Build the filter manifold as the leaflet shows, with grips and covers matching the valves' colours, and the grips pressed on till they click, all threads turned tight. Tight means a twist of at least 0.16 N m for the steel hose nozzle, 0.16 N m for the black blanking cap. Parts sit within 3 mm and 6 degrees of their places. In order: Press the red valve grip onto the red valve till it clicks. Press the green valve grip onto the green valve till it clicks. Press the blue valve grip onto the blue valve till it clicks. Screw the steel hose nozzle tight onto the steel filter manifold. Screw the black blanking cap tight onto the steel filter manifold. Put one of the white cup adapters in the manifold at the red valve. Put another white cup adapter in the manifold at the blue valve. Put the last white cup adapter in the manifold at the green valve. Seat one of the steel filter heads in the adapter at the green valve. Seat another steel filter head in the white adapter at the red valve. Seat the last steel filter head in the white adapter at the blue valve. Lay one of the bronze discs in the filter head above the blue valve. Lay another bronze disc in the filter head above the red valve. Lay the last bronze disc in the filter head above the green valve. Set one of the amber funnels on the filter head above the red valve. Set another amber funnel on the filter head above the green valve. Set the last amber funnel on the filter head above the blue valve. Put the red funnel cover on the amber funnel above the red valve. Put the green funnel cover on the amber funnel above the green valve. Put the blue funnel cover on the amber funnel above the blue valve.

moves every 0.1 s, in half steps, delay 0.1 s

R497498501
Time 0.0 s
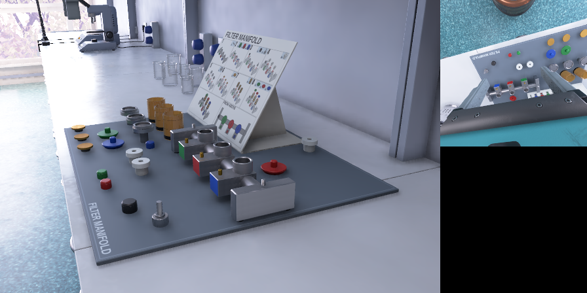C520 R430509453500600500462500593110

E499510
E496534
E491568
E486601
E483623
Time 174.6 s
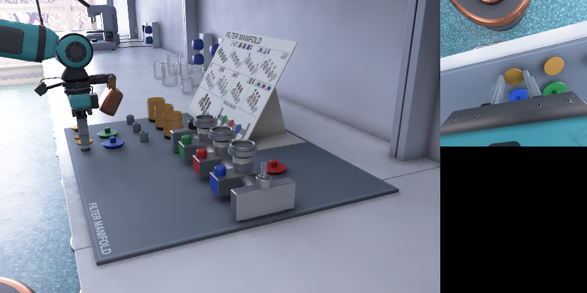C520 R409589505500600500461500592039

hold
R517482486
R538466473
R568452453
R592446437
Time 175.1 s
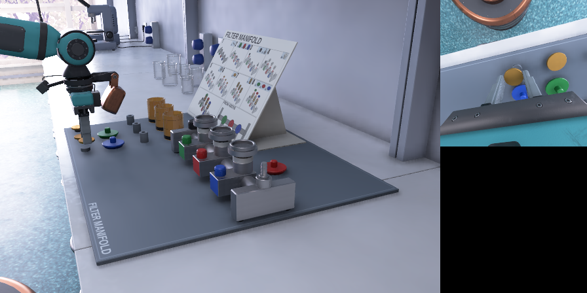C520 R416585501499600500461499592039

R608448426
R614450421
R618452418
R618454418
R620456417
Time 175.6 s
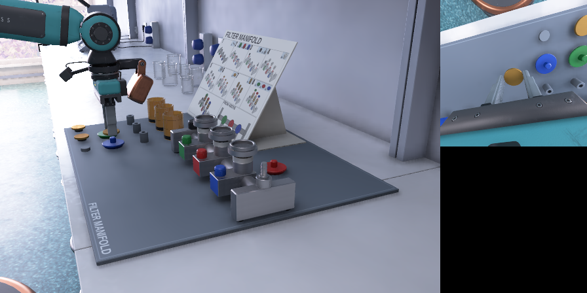C520 R436576487499600501461499592039

R620458417
R621460417
R620460417
R620462417
R620464417
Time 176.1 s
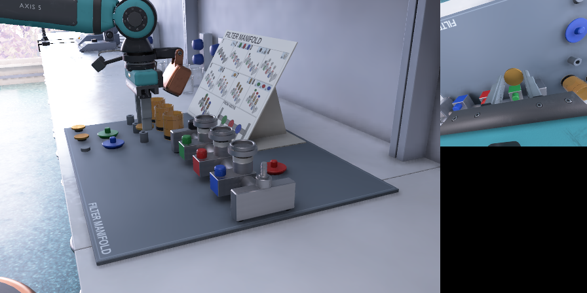C520 R460568471499600501461499592039

R622466418
R622468417
R622472417
R622474417
R623478416499500497500
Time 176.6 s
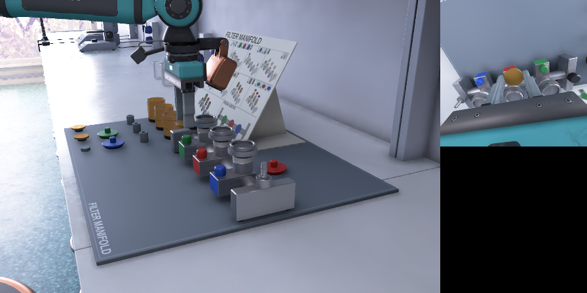C520 R487562453499600500461499592039

R620484417
R614496422
R602508430
R571522452
R540530472
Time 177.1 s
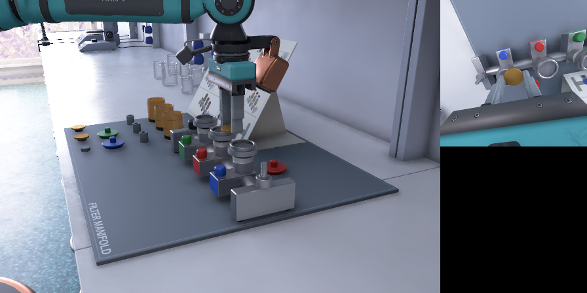C520 R507562440500600500461500592039

R515524489
hold
hold
hold
hold
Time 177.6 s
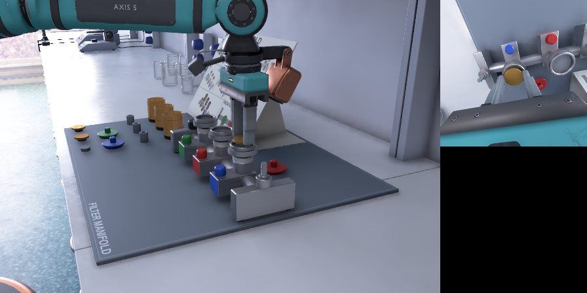C520 R509566438500600500461500592039

hold
hold
hold
R497496503
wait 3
R497502503
R497504503
R497508503
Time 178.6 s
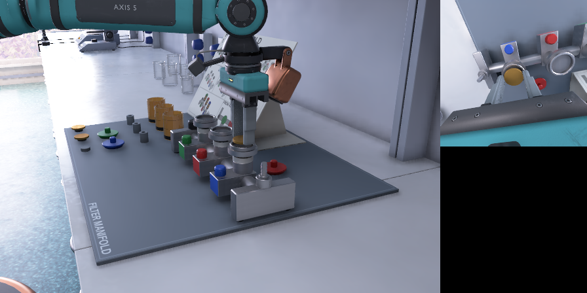C520 R509567439500600500461500592039

R497506501
hold
hold
hold
hold
R495498502500500500510
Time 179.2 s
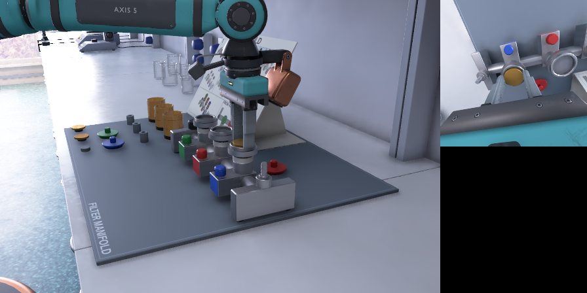C520 R509568439500600500461500592039

hold
hold
R497496501
R493488506
R484474513
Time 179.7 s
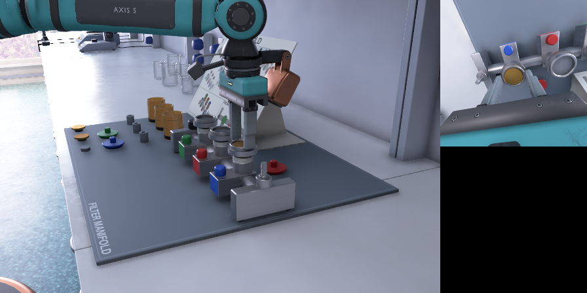C520 R508567439500600500461500592049

R460464533
R429464554
R402474576500500500505
R386486588
R381496595
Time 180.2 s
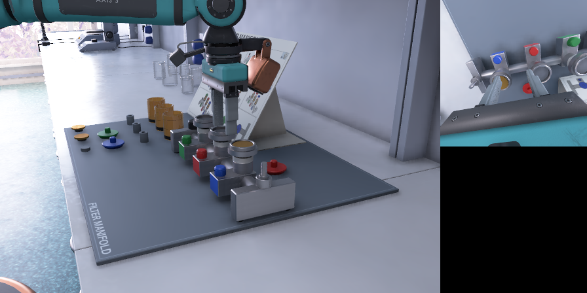C520 R495562449500600500460500592054

R379502594
R378506596
R378510596
R378512596
R379514594
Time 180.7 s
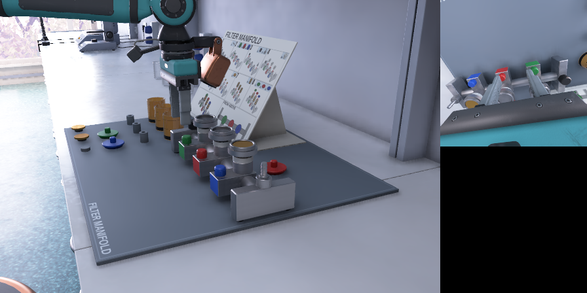C520 R472564468500600500460501592054

R379516594
R379518594
R379520594
R379522594
R379524594
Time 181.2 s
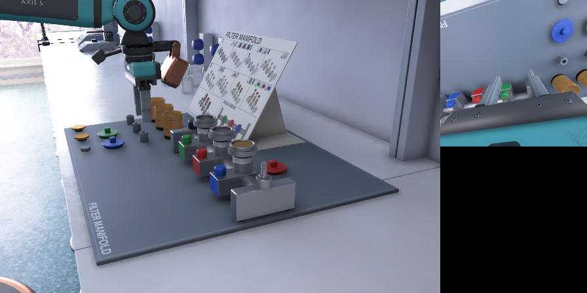C520 R449568486500600499460501592054

R381526595
R382528593
R382530593
R382532593
R383536591
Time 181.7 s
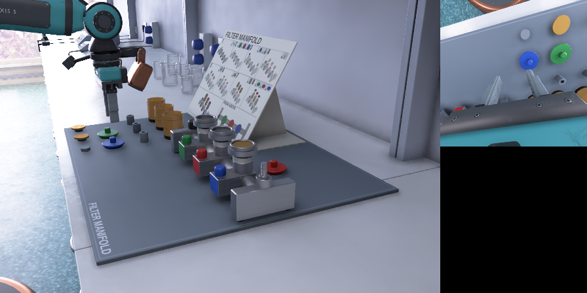C520 R426574505501600499461501592054

R383540591
R385546590
R395552581
R415556566
R441548546
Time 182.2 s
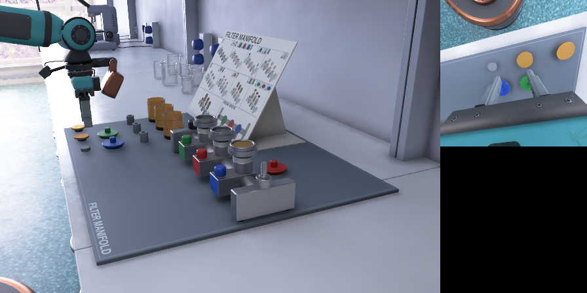C520 R404584522501600499460501592054

R467530525
R484514511
hold
hold
hold
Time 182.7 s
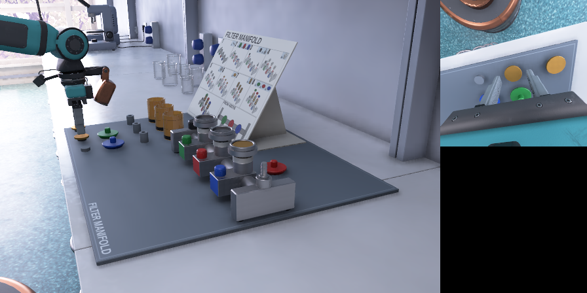C520 R400588525500600500461500592054

hold
hold
hold
R501500498
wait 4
R499514497
R499528497
R499528497
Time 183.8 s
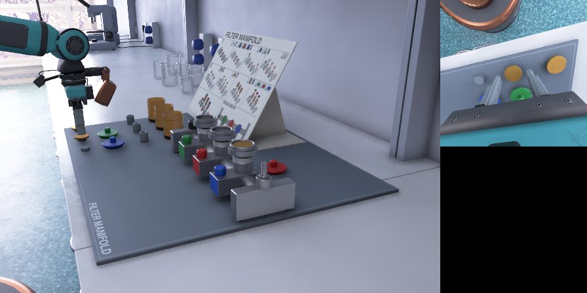C520 R401590525500600500461500592054

hold
hold
hold
R498498499500500500482
hold
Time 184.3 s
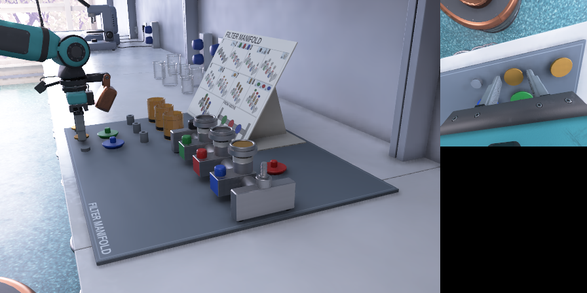C520 R401592525500600500461500592054

hold
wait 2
R499486497500500500496
R499478497
R498476499
R500484500
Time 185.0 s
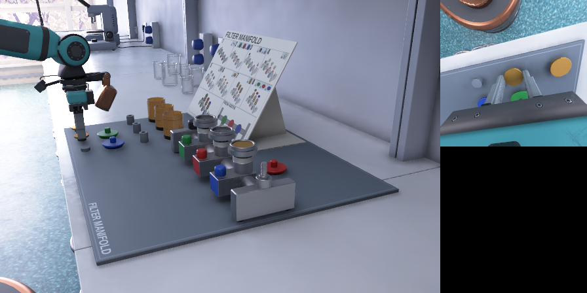C520 R401590524500600500461500592039

hold
hold
hold
hold
R514482487
R535466474
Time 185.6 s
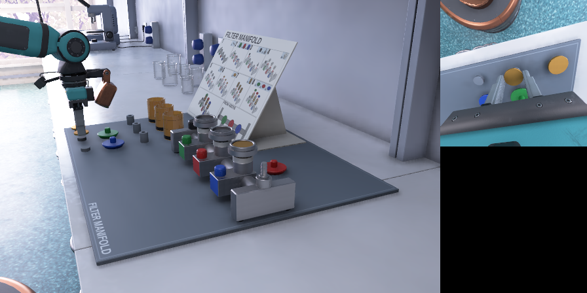C520 R401589524500600500460500592039

R567452455
R591446441
R606446430
R613448424
R616452421
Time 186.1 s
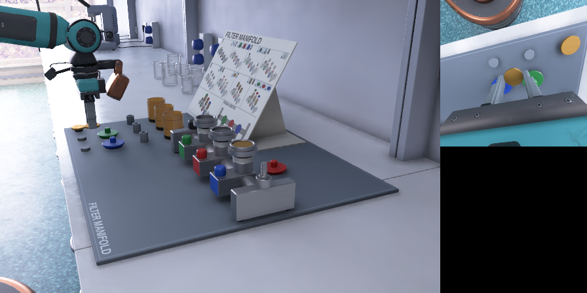C520 R416580515499600501461499592039

R617454420
R619456420
R619458420
R619460420
R621462421
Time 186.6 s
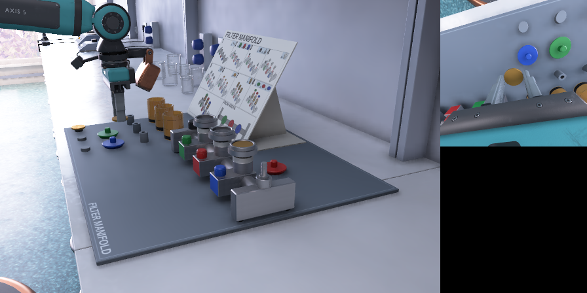C520 R439572500499600501461499592039

R621462421
R622464419
R622466419
R622468419
R622472419
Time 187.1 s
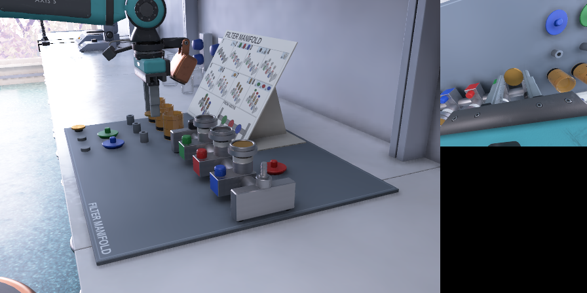C520 R465564483499600500461499592039

R622474419
R622478419
R621484421
R612496426
R600510434
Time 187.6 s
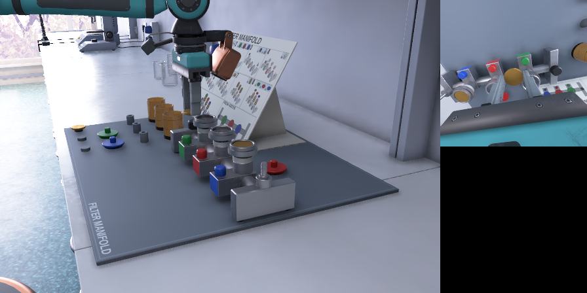C520 R489561468499600500461499592039

R570522454
R540530473
R514522488
hold
hold
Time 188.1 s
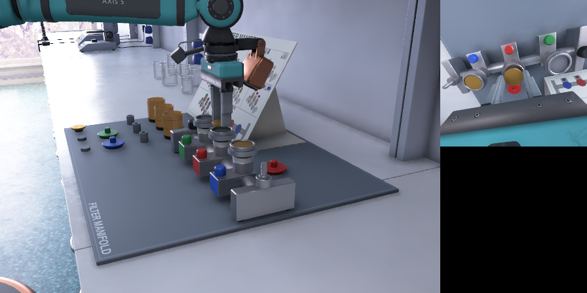C520 R499565461500600500461500592039

R497500501
hold
hold
hold
hold
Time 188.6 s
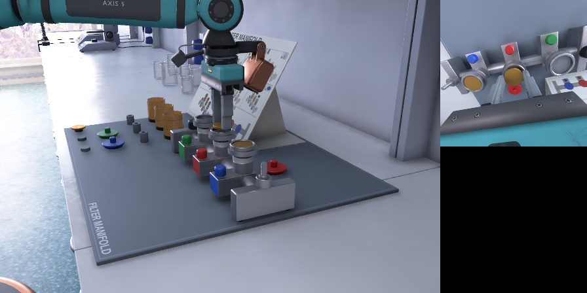C520 R499566461500600500461500592039

R497496503
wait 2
R497498503
R497502503
R496506505
R497508503
R497506503
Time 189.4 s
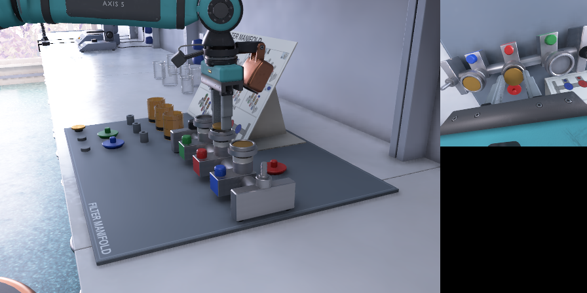C520 R498566462500600500461500592039

hold
R497500501
hold
hold
R497498501500500500510
hold
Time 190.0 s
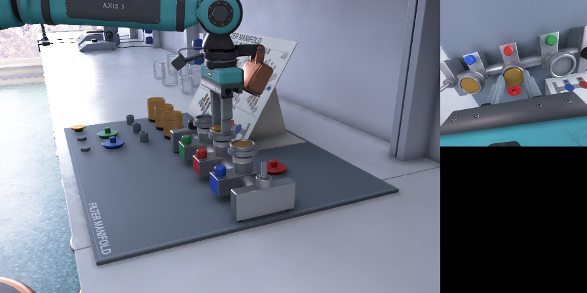C520 R498567462500600500461500592039

hold
hold
R493488506
R484474513
R461464531
R429466554
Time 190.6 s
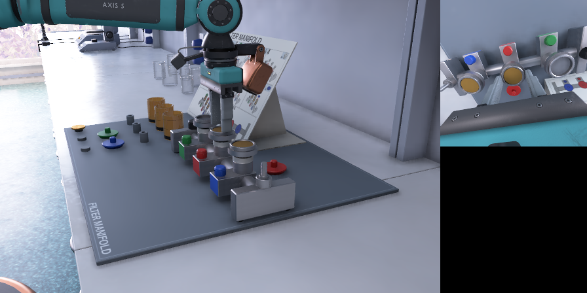C520 R497565464500600500460500592049

R403474574501500498505
R387486586
R380494592
R379502594500500500500
R379506594
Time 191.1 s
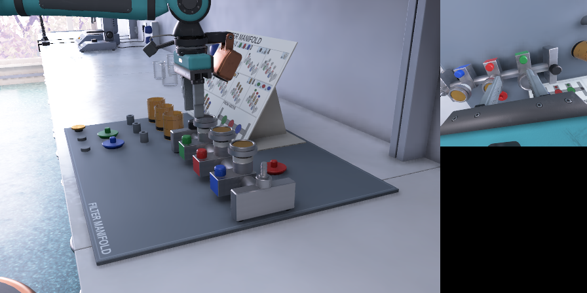C520 R476562480501600500460500592054

R379510594
R379512594
R379514594
R380516592
R380520592
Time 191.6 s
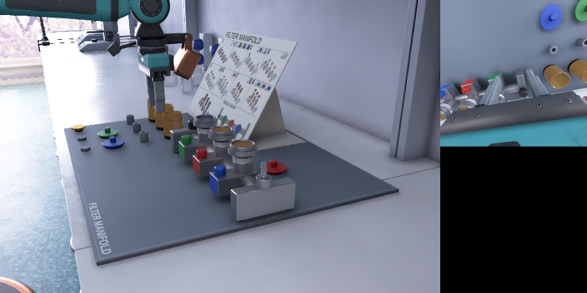C520 R455565496501600499460501592054

R380522592
R380522592
R382524593
R383526591
R383528591
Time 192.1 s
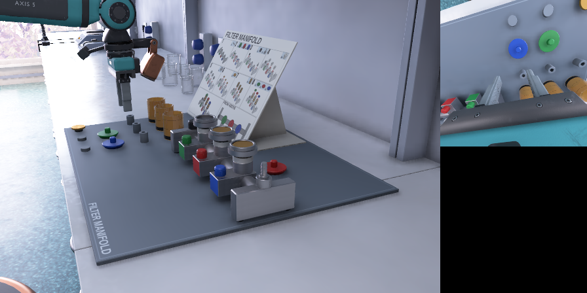C520 R432570514501600499460501592054

R383530591
R383534591
R383536591
R383540589
R386546588
